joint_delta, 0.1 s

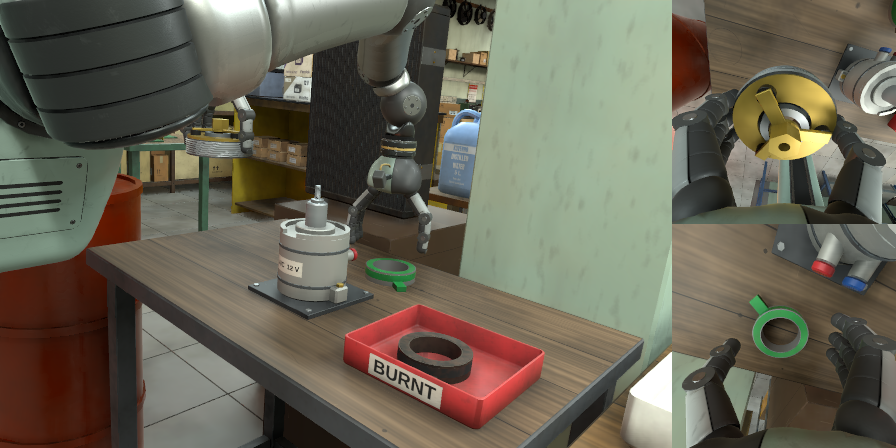R joints 110 0 -129 57 -67 38 36, 663 -70 79, -1 1 -100, -36 93 1, 105, tips 0 -62 145, 23 60 147, 0 60 147, -23 60 147. L joints 145 29 -129 112 -67 40 -101, 483 178 229, 0 1 -100, 8 -100 -1, 105, tips 0 63 145, 23 -55 147, 0 -60 147, -23 -56 147. Torso joints 607. Base. Camera -112 -590 330, 75 62 -24, 65 -76 7

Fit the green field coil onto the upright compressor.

R500502502504500497502499t500500500i500500500m500500500r500500500 L503500501499498503499486t500461499i500520500m500524501r500521500 B500500500
